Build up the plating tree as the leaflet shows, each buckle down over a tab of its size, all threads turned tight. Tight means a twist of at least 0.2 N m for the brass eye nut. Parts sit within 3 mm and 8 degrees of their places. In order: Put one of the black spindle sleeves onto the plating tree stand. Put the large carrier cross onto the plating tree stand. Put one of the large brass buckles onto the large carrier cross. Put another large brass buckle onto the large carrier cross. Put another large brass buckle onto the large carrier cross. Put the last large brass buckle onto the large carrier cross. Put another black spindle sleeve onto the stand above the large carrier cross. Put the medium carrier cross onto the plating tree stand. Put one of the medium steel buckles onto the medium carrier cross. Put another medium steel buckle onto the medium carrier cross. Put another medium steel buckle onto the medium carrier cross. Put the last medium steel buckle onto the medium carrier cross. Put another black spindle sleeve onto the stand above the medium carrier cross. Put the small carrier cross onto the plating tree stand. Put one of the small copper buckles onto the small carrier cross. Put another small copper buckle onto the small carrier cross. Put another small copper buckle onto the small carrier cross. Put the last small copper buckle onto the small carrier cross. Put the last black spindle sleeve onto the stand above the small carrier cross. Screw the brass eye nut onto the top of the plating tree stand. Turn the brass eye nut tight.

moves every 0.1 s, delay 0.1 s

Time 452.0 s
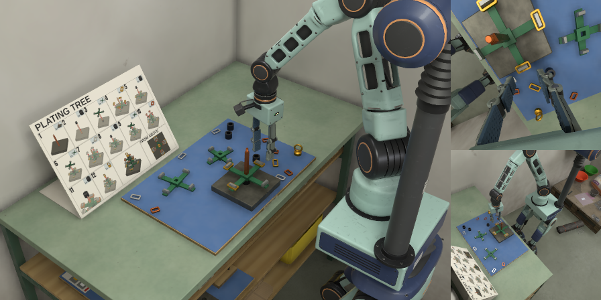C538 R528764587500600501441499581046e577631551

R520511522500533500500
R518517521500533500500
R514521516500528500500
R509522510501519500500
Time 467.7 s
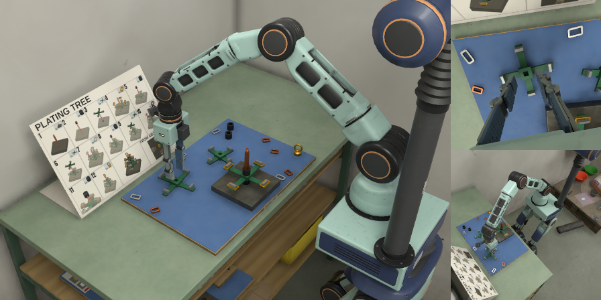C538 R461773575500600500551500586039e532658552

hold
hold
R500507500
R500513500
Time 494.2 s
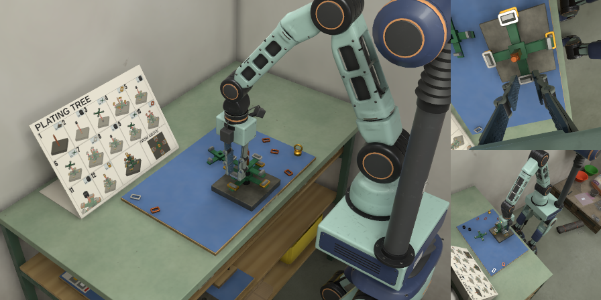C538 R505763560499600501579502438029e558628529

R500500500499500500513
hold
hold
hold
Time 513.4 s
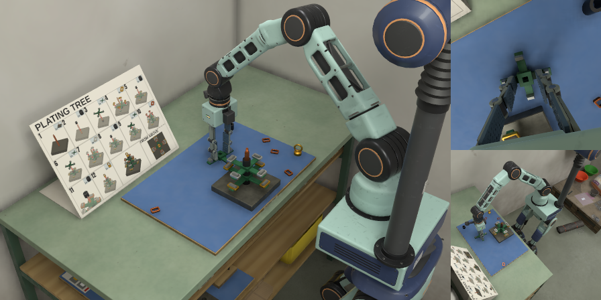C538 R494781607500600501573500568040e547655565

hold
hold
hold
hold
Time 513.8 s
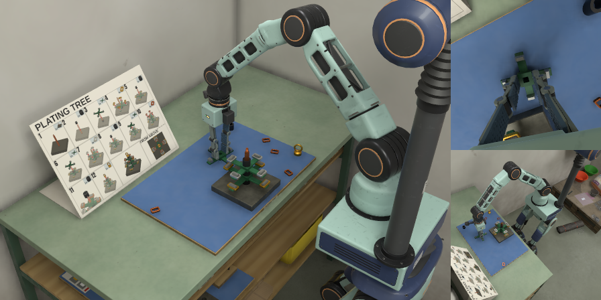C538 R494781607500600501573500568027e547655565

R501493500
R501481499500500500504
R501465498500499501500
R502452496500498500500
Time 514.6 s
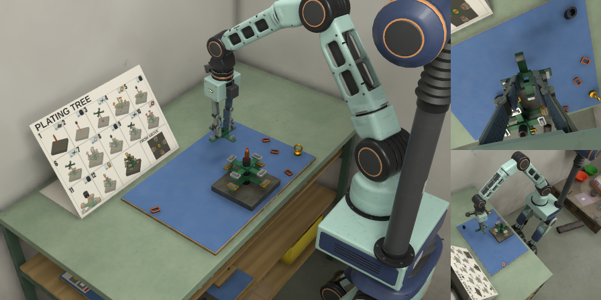C538 R497753602498600501569500572027e556641556

R520464464499496499500
R522473457500496499500
R525482454500496499500
R526489452499496499500
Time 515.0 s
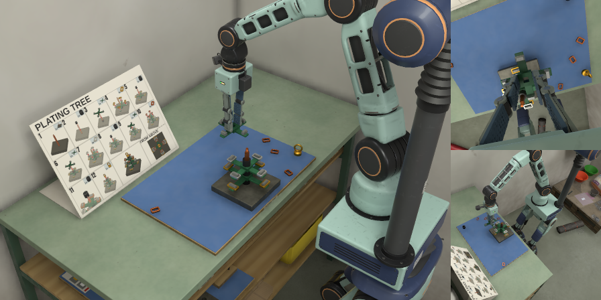C538 R505740586499600502565499576027e567629541

R522498459499497499500
R515509472
R507512485
R502507494
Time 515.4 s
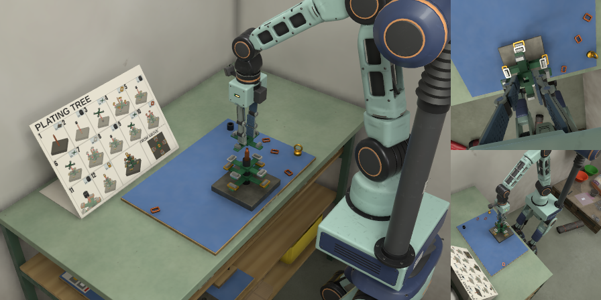C538 R514740571499600502562499578027e575623528

R500501499499499500500
hold
hold
hold
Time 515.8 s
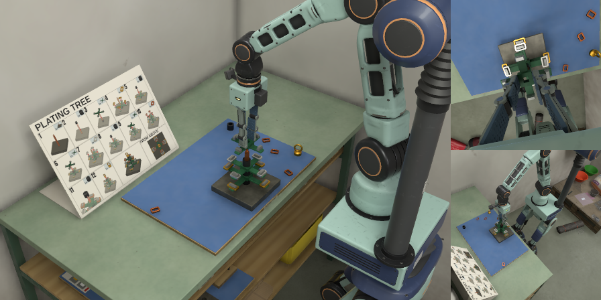C538 R514741570500600501561500579027e575623529

R500503500
R499507500
R499510500
R500510500
R501510500
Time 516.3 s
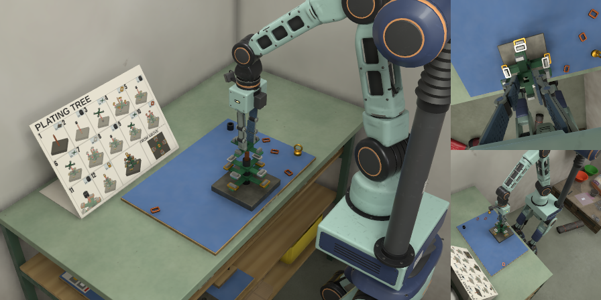C538 R513744570500600501561500579027e574623530

R501511500
R500515500
R500518500
R500515500
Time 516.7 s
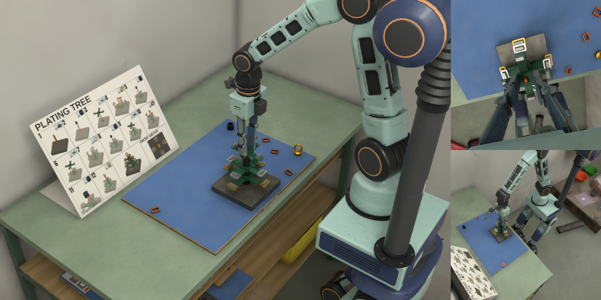C538 R513749570500600501561500579027e571624533

R500508500
R500503500
hold
hold
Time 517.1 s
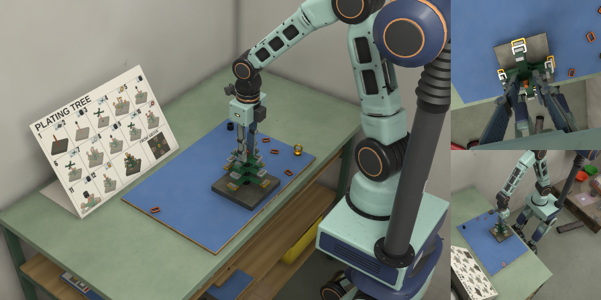C538 R513754570499600501561500579027e569626535

R500500500
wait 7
R500500500500500500510
hold
hold
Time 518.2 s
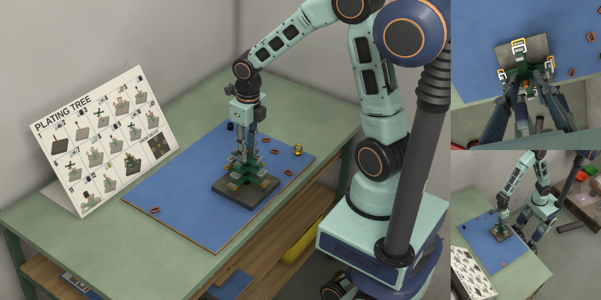C538 R513754570499600501561500579030e570626535

hold
R500498500
R500489500
R501477501
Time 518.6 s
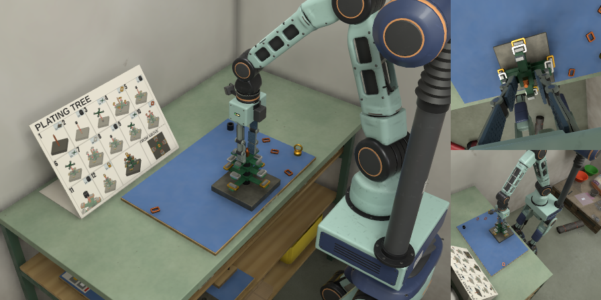C538 R513754570499600501561500579038e570626535

R502466506500502500500
R504463515500505500500
R509479530500509500500
R513499542500513500500
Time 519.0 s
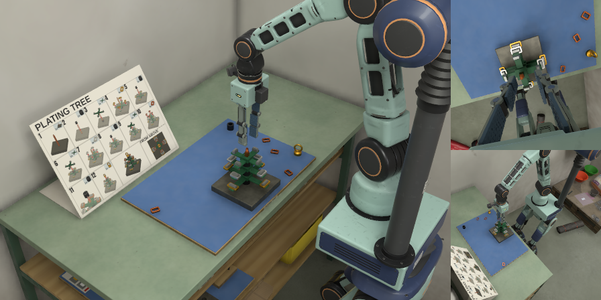C538 R515739575499600501565500576038e575623529

R514514546500515500500
R514521545500516500500
R514524543500516500500
R513526542500516500500
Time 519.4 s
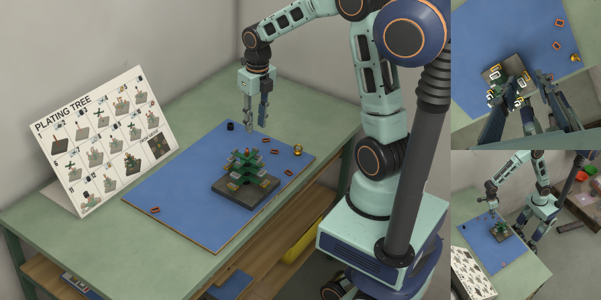C538 R521745594499600500581500559038e573626539

R513527541501516500500
R513528541501515500500
R513529540501515500500
R513531539501516500500
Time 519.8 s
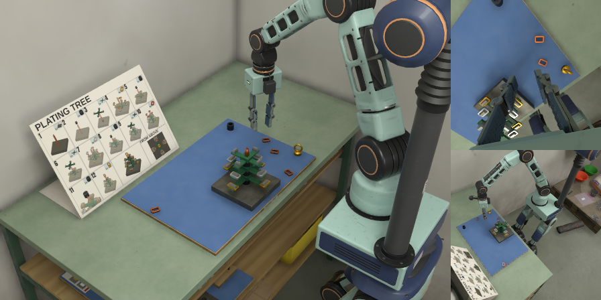C538 R527757612500600500592500539038e569634553

R511532536501514500500
R510532532501512500500
R507527522501507500500
R503521512501503501500
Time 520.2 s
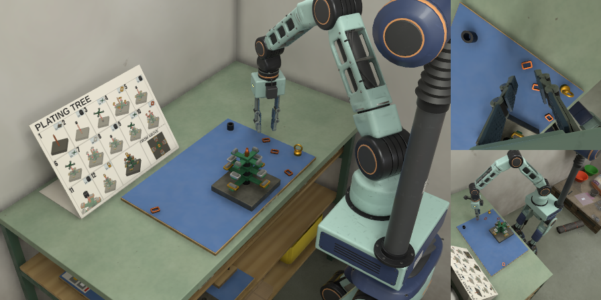C538 R532771627500600500598500519038e565645566

R501511505
R500503501501500500500
hold
hold
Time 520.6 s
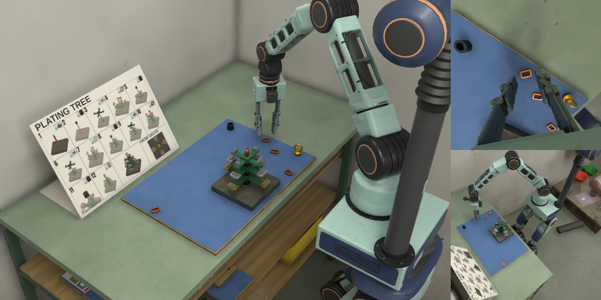C538 R532775629499600501598500518038e564649570

R501506500
R501513500
R500516499
R499514500
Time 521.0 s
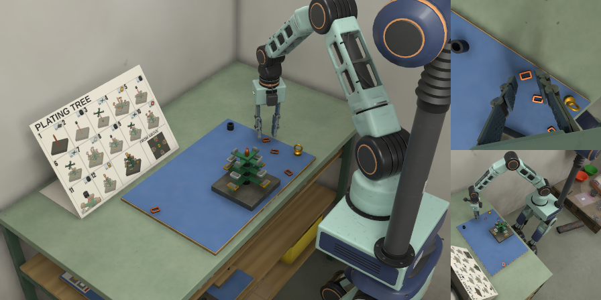C538 R533779629500600501598500518038e564650570

R500511500
R500507500
hold
R500501500
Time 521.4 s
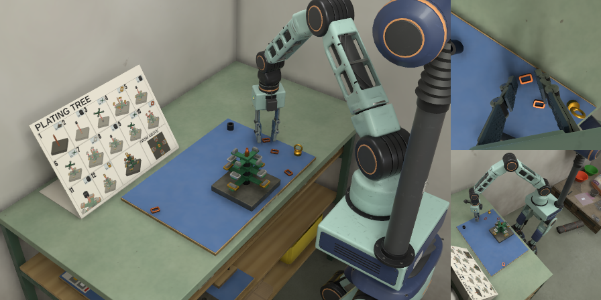C538 R533783629500600501598500518038e563652572

hold
hold
R500500500500500500481
hold
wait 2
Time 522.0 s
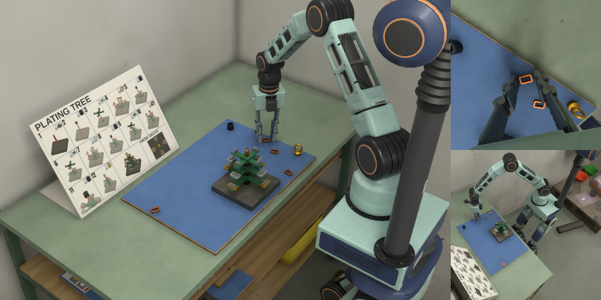C538 R533783629499600501598500518026e563652572

hold
hold
R500498500
R500489500
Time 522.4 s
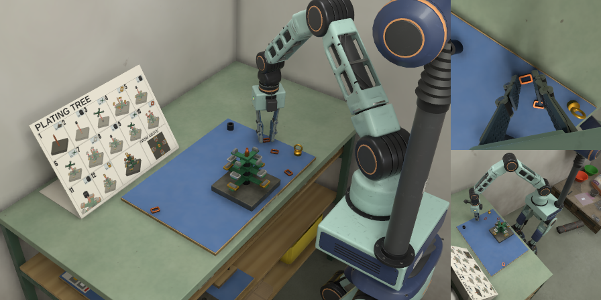C538 R533783629500600501598500518025e563652572

R499478498500499500500
R495468490500496500500e508481485
R490463480500492500500
R486465471500487500500
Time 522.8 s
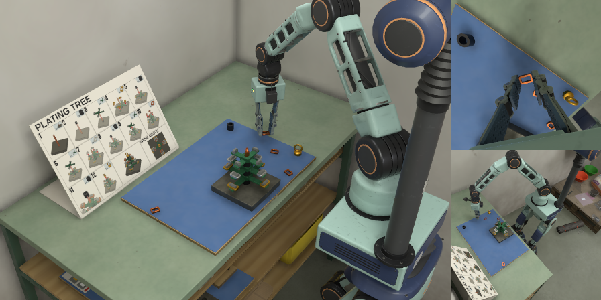C538 R531772626499600502597501522025e565647568

R482470465499484499500
R480474462499483499500
R480476461499483500500
R480477460499483500500
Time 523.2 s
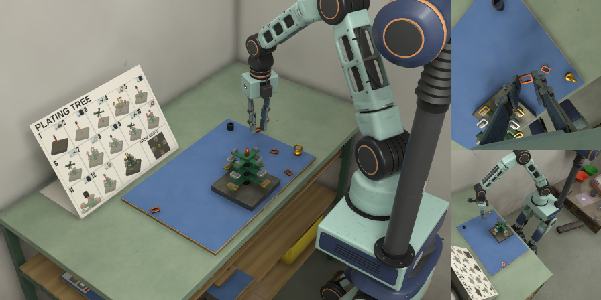C538 R524761613500600501591500542025e566637556

R479479460499483500500
R478480459499483500500
R479482458500483500500
R479485458500484500500
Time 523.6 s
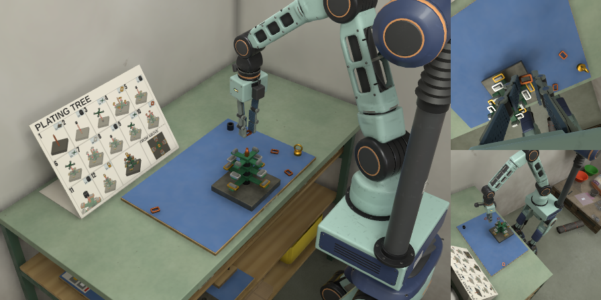C538 R514750593499600501575500566025e568630545

R480490460499486500500
R485499470499491500500
R490507482499496500500
R495507492
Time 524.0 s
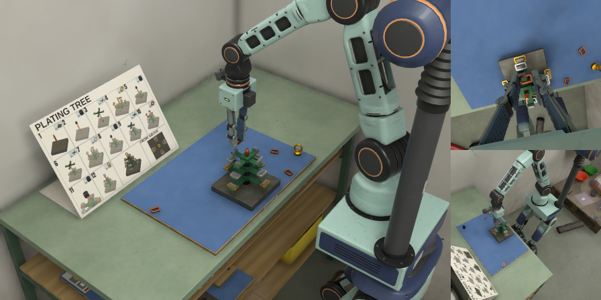C538 R507747578499600501562499578025e567627538

hold
hold
hold
R500504500
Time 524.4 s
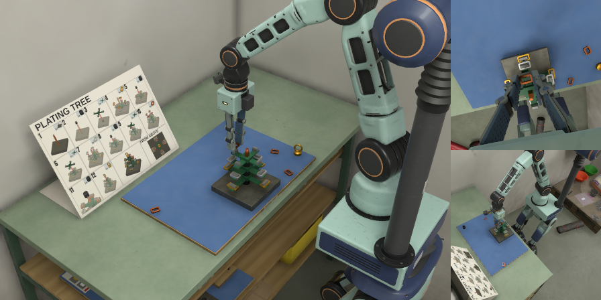C538 R505749576499600501562500579025e566628538

R500507500500500499500
R500509500
R499509501
R500508500
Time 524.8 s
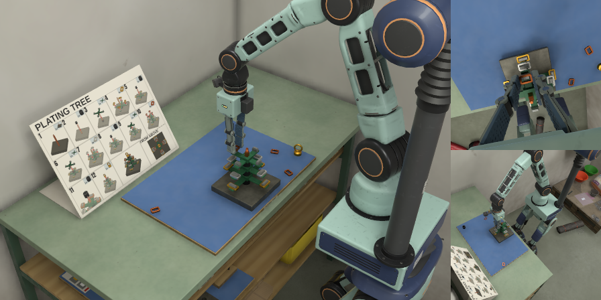C538 R505752576500600500562500579025e565629539

R500506500
R500504500
hold
hold
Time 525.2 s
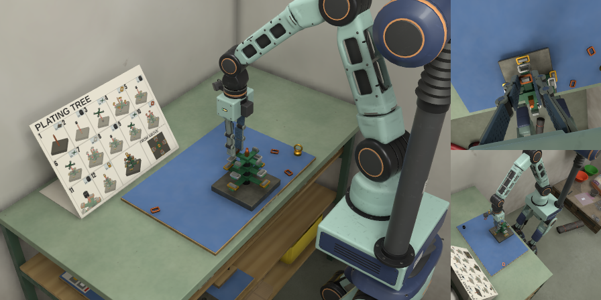C538 R505754577500600500562500579025e564629541

hold
R500500500500500500513
hold
hold
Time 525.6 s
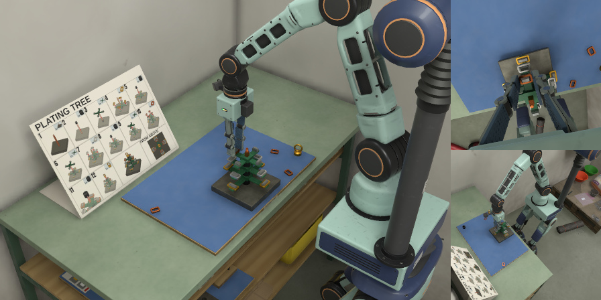C538 R505754577500600500562500579031e564629541

hold
R499493499
R498482499
R488477494500503500500
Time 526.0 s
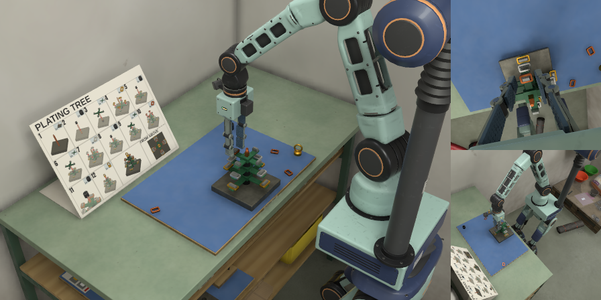C538 R505752576500600500562500579038e564629540

R473481485500506500500
R460492479500508500500
R456505476500510500500
R455514476500510500500
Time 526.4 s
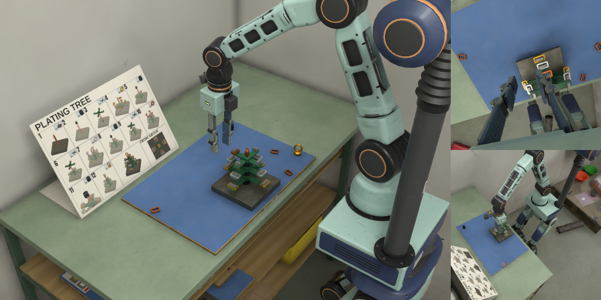C538 R495746571500600501568500574038e561629537

R456519476500510500500e468518505
R457521477500510501500
R457523477500510501500
R458524477500510501500
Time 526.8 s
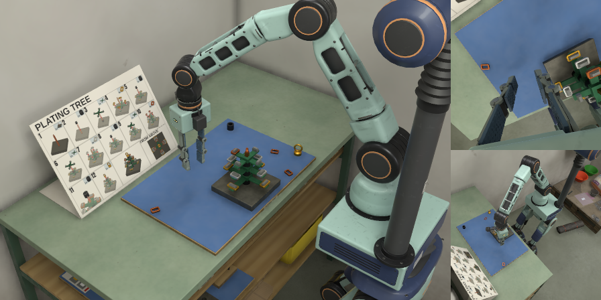C538 R475753561500600500578500562038e547637539

R458525478501511501500
R460527479501510501500
R462530479500509501500
R469529484500507502500
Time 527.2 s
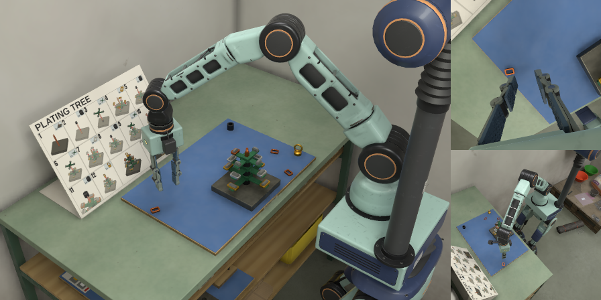C538 R455766550501600500588499548038e531649536

R480525490500504502500
R491517496
R497508499
hold
